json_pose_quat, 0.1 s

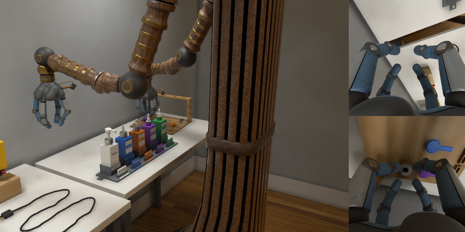R 673 -436 62, 0 -9 -100, 55 83 -7, 46, tips 0 -33 178, 33 0 179, 0 32 179, -33 0 179. L 614 363 235, 0 0 -100, -91 -43 0, 50, tips 0 35 178, 34 0 179, 0 -35 179, -35 0 179. Base. Camera -549 1271 698, 49 -82 -30, -86 -52 0
{"right": {"position": [0.673, -0.436, 0.062], "rotation": [0.014, 0.290, 0.956, -0.040], "gripper": 0.046, "thumb": [0.000, -0.033, 0.178], "index": [0.033, 0.000, 0.179], "middle": [0.000, 0.032, 0.179], "ring": [-0.033, 0.000, 0.179]}, "left": {"position": [0.614, 0.363, 0.235], "rotation": [0.002, 0.844, -0.536, 0.001], "gripper": 0.050, "thumb": [0.000, 0.035, 0.178], "index": [0.034, 0.000, 0.179], "middle": [0.000, -0.035, 0.179], "ring": [-0.035, 0.000, 0.179]}, "base": [0.000, 0.000, 0.000]}

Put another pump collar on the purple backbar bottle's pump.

{"right": {"position": [0.673, -0.437, 0.060], "gripper": 0.045}, "left": {"gripper": 0.051, "index": [0.035, 0.000, 0.178], "middle": [0.000, -0.035, 0.178], "ring": [-0.035, 0.000, 0.178]}}
